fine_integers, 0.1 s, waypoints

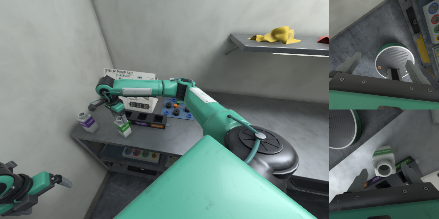R 606 -119 154, 0 0 -100, 96 27 0, 82. L 436 233 119, 0 0 -100, 0 -100 0, 110. Base. Head -40 44. Camera 119 -52 632, 55 -46 -70, -64 -77 0
60582,-11867,15375,19009,24994,-46,8239,43643,23283,11894,-31401,-6,21,11000,0,0,0,-6899,7712

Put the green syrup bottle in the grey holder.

60582,-11867,10775,19015,25024,22,8239,43680,23355,11862,-31396,-9,7,11000,5,16,5,-6860,7724
